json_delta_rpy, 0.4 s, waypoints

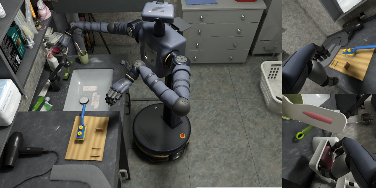R 491 -687 942, 53 -37 -76, 58 81 1, 33, tips 15 14 125, 14 77 125, 6 45 63, -10 43 56, -22 42 50. L 503 189 1202, 46 7 -89, -87 -15 -46, 66, tips 15 -6 124, 21 -87 125, 4 -87 125, -13 -87 122, -27 -89 109. Base. Camera 871 1036 2323, -35 -54 -77, -82 57 -3

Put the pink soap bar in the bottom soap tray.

{"right": {"position": {"x": -0.7, "y": -1.7, "z": -5.3}, "rotation": {"roll": -0.2, "pitch": 0.1, "yaw": 0.0}, "grip": 0.18, "thumb": {"thumb_x": 0.5, "thumb_y": 21.1, "thumb_z": -3.1}, "index": {"index_x": 2.7, "index_y": -21.3, "index_z": -4.0}, "middle": {"middle_x": 0.0, "middle_y": 0.0, "middle_z": -0.1}, "ring": {"ring_x": -0.1, "ring_y": 0.2, "ring_z": -0.1}, "little": {"little_x": 0.4, "little_y": 0.0, "little_z": -0.1}}, "left": {"position": {"x": 0.2, "y": -0.3, "z": -0.1}, "thumb": {"thumb_x": 0.0, "thumb_y": -0.1, "thumb_z": 0.0}, "index": {"index_x": 0.0, "index_y": 0.2, "index_z": 0.0}, "middle": {"middle_x": 0.0, "middle_y": -0.2, "middle_z": 0.0}, "ring": {"ring_x": 0.0, "ring_y": -0.1, "ring_z": 0.0}, "little": {"little_x": 0.1, "little_y": 0.0, "little_z": 0.0}}}
